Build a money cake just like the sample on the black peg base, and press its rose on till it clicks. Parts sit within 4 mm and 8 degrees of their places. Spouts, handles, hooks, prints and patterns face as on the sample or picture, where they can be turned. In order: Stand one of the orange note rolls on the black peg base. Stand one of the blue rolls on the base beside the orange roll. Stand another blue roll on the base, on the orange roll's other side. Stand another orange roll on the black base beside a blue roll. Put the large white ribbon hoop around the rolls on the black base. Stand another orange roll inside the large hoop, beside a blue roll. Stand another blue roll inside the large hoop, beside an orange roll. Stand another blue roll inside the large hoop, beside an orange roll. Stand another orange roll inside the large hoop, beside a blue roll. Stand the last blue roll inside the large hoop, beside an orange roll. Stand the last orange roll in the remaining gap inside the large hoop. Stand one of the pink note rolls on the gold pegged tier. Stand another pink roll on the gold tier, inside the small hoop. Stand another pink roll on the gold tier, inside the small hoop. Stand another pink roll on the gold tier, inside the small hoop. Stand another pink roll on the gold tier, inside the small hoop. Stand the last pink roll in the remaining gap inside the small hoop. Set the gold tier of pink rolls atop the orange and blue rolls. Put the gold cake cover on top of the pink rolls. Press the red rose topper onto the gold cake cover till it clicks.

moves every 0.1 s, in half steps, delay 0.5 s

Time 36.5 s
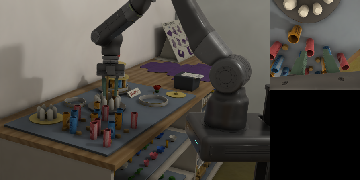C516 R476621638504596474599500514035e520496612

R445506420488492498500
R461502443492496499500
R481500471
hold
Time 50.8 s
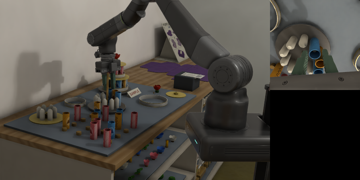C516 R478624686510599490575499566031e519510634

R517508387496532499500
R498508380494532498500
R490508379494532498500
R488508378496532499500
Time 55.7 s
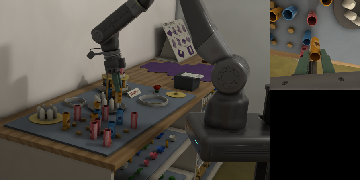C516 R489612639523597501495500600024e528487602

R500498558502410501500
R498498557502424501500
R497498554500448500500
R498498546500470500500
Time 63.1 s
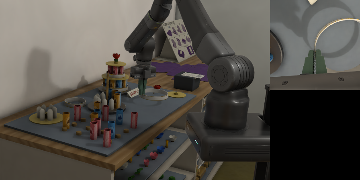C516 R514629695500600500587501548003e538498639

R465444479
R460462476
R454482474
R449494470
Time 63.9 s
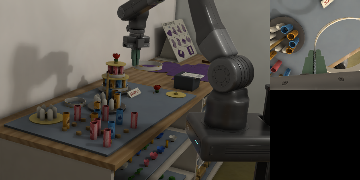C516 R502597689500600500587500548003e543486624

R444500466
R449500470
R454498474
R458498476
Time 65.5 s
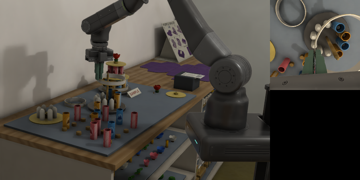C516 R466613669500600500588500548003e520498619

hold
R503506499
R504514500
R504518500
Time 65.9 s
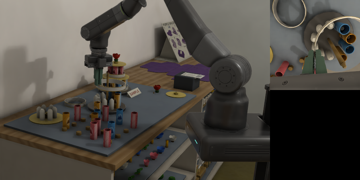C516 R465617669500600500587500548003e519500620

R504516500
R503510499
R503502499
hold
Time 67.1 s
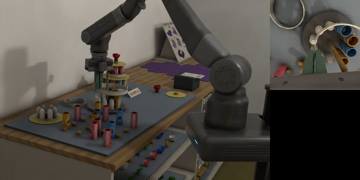C516 R466621669500600500587500548003e517502621

hold
hold
hold
hold
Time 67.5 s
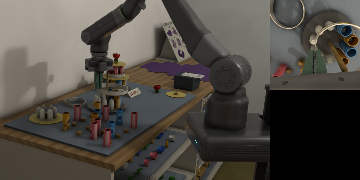C516 R466621669500600500587500548003e517502621

R501498503
R501500509
R502510507
R500518500
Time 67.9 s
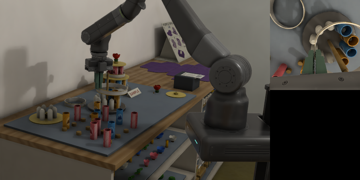C516 R466621669500600500587500548003e517502621

R498512495
R494504493
R491500490500502500500
R490498488
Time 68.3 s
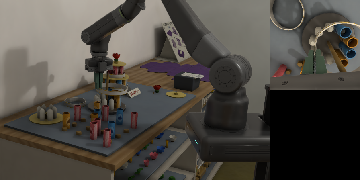C516 R466622671500600500587500548003e517503622

R490498488
R489498489
R489498489
R491500490
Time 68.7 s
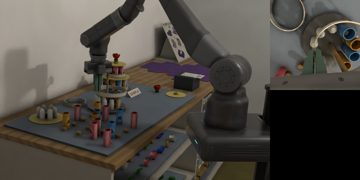C516 R464625670500600500588500548003e515504622

R495504492
R498508495
R499512497
R501514498
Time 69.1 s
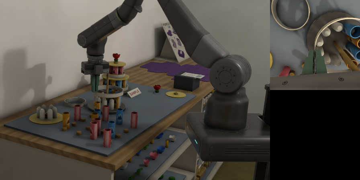C516 R462624668500600500588500548003e514505621

R501516498
R503518499
R503518499
R503516499
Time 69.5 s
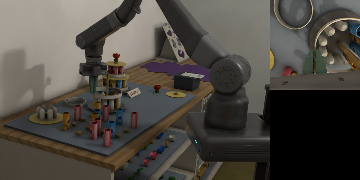C516 R460627666500600500588500548003e512506620

R503516499
R503514499
R501514498
R501512498
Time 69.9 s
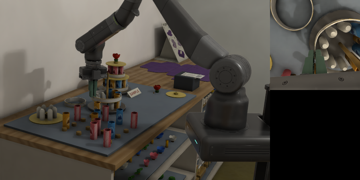C516 R460630666500600500588500548003e511508621

R501510498
R503506499
R503504499
R503504499
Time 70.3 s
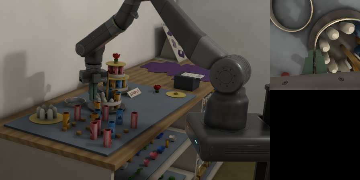C516 R460634666500600500588500548003e510510622

R503504499
hold
R501500498
R501500498
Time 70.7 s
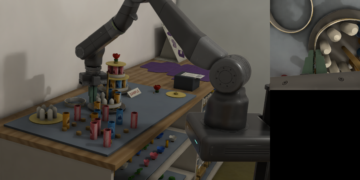C516 R460636666500600500588500548003e509512622

hold
hold
R503498499500500500510
R503498499500500500505
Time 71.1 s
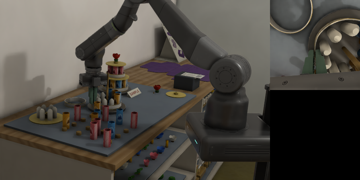C516 R460637666500600500588500548003e508512622

R501498498
hold
hold
hold
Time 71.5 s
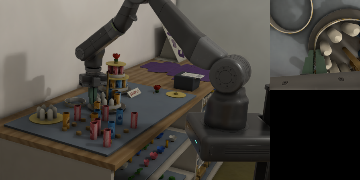C516 R460638666500600500588500548003e508513622

hold
hold
R504488500
R504478500
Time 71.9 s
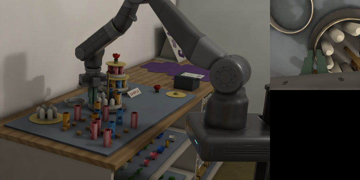C516 R460638666500600500588500548006e508513622

R494482493
R481494487
R479510488
R486522491
R499524497
R508518501
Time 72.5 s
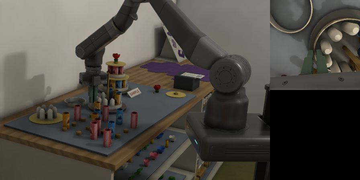C516 R460635667500600500588500548006e509511622

R515510506
R517502506
hold
R503496499
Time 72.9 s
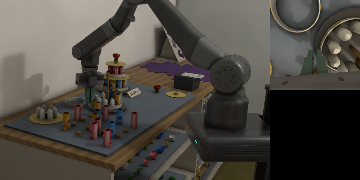C516 R457637664500600500588500548006e507514621

R496492494
R492488493
R493490495
hold
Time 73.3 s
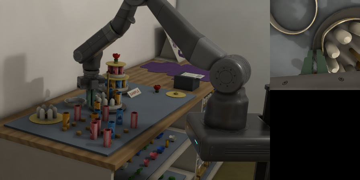C516 R459640666500600500588500548006e507514623

hold
hold
R503476499
R503450499500498500500
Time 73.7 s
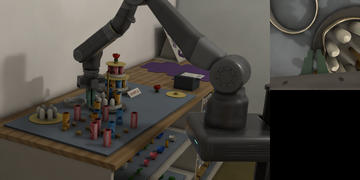C516 R458639665500600500588500548006e507514622

R503422499500490500500
R501406496498478499529
R500412496495454496500
R500434494494432493500
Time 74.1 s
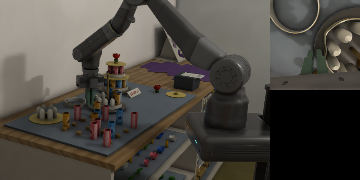C516 R457637665500600500588500548006e507513621

R505472481495420492500
R516504463495416492500
R532530442495416490500
R545538431497420490500
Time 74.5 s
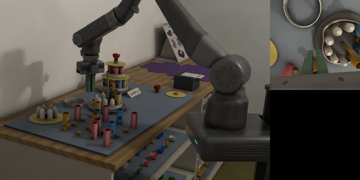C516 R457621665500600499581500558006e512506619

R543534437498434493500
R530522454500452496500
R517512477501474498500
hold
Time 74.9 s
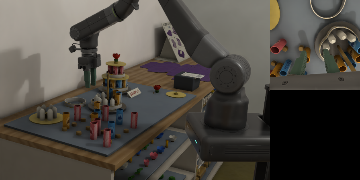C516 R459617659508600497534500594035e513503616

R503498499
hold
R501500498
R501514498
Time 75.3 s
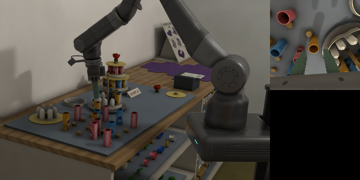C516 R467624648513599501491500600035e513501610

R500530500
R502534501
R503528499
R503516499
hold
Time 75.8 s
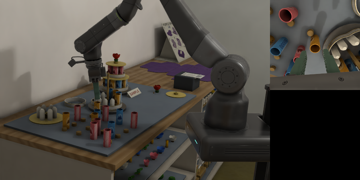C516 R467625647513599501489500599035e513501609

R501498498
R501498498500500500486
hold
R503498499
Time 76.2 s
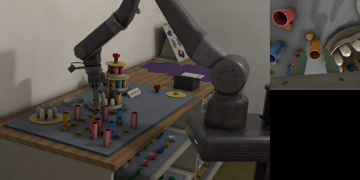C516 R467631648513599501490500599035e510504610

hold
hold
hold
R501472498
R500444504
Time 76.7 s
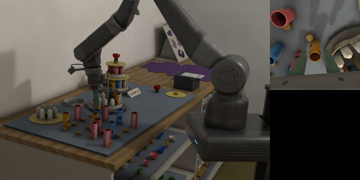C516 R467632648514599501490500599024e509505610

R495426530500504500500
R490426560500508500500
R485442591500510500500
R485462610500512500500
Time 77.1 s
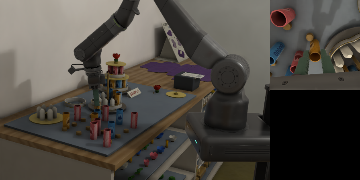C516 R467630648514599501490500599024e510504610

R500476615500514500500
R518482607500512500500
R534488581502510501500
R538494553502508501500
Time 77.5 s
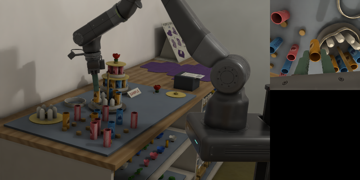C516 R465617657513599501493500600024e514500612

R527498525
hold
hold
hold
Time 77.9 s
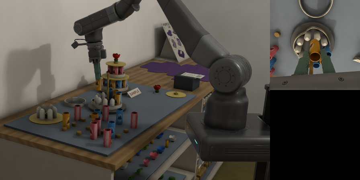C516 R467612682514599499503500600024e516507627

R501516498
R501534498
R501546498
R503546499
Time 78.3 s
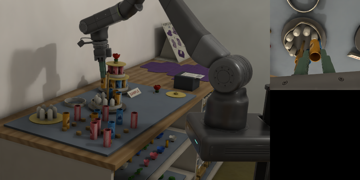C516 R470612686513599499505500600024e517507628

R503542497
R503534499
R501528498
R501524498500500500507
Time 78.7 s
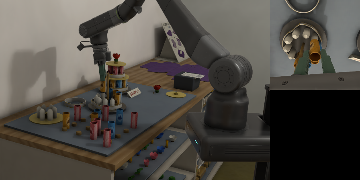C516 R470617686514599499505500600024e516508629

R503512499
R503502499
hold
hold
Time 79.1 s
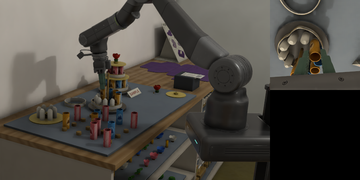C516 R470627686514599499505500600024e513514631

hold
hold
hold
R501474496
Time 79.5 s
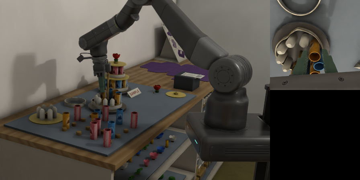C516 R470629686514599499505500600031e512515632

R496452488500496500504
R478452462501484498500
R464468431501472496500
R472484402501460496500
R495496383500448496500
R516502378500444494500
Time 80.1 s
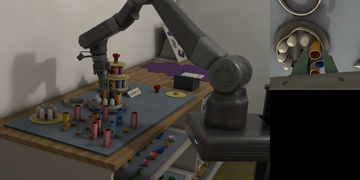C516 R470625685514599499505500600031e513514631

R528506378502442494500
R536506379504442495500
R538506380504444495500
R536506379504444495500
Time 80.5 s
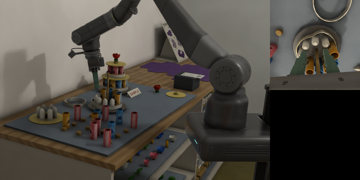C516 R464620669516599504481500598035e512508621

R536506379504442495500
R536506379504442495500
R538506382503444497500
R538506382503448497500
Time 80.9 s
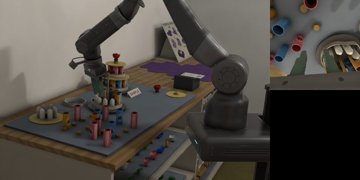C516 R471621640516598515437499577035e515496600

R536506385503452497500
R528504408503466499500
R522504436502480501500
R511502466500490500500
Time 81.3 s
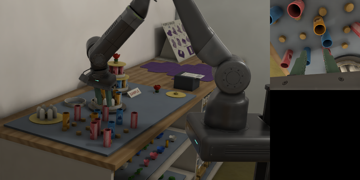C516 R479623614511596524410499543035e520490583

hold
hold
hold
hold
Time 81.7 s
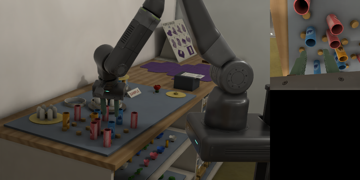C516 R485624594505595529402500517035e525487570

hold
R501500503
hold
hold
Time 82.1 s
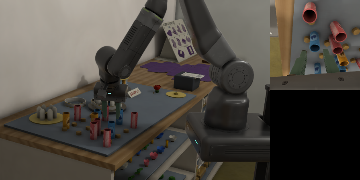C516 R485624592505596529401500516035e525487569

hold
R502514501
R502530501
R502536501
R502530501
R502516501
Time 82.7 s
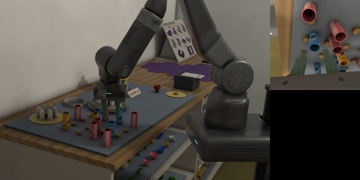C516 R485625592505596529401500516035e525487569

R502504501
hold
R502498501500502500486
hold
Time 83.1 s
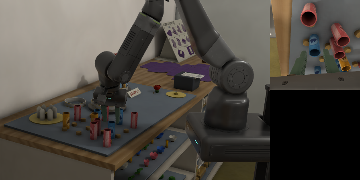C516 R485630592505596529401500516035e520491568

hold
R503500499
hold
hold
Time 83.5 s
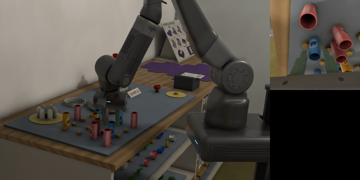C516 R485632593505596529401500517035e519492568

hold
hold
R502478501
R503452503
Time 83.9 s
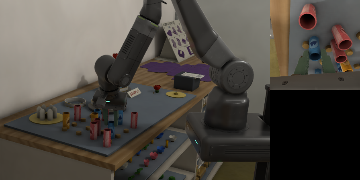C516 R485632593505596529401500517024e519492568

R502430518499506502500
R499422538500512500500
R498438570500520500500
R498464597500528500500
R497484612500532500500
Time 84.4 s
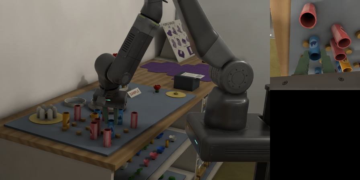C516 R485629593505596529401500517024e520491568

R496492614500532500500
R496496614501530498500
R495494616503530499500
R497494616502532501500
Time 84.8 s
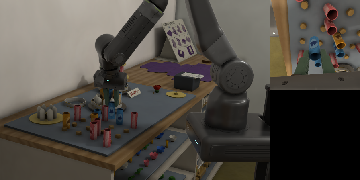C516 R485615604508596528404499528024e530483575

R498494614502532501500
R497496612502530501500
R496494607502526501500
R498494587502520501500
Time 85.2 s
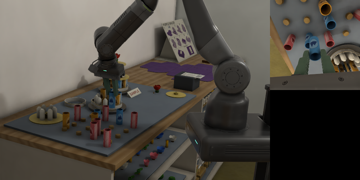C516 R483613631515596524415501552024e527486592

R499496559500514500500
R500496528
hold
hold
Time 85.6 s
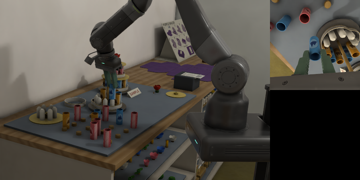C516 R482612653520596521427500568024e524490603

R503498499502500501500
hold
R503502499
R501516496
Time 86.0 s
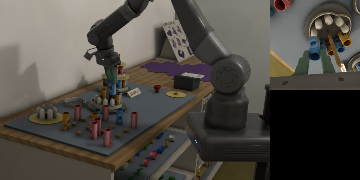C516 R482612664522596519433500574024e522493611

R501532496
R501544498
R503548499
R503542499
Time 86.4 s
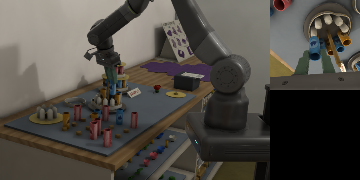C516 R482612665521596519433500574024e522494611

R503534497
R501528496
R501524498500500500507
R503514499
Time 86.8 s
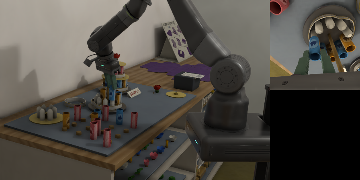C516 R482620664522596519433500574024e519496612

R503504499
hold
hold
hold
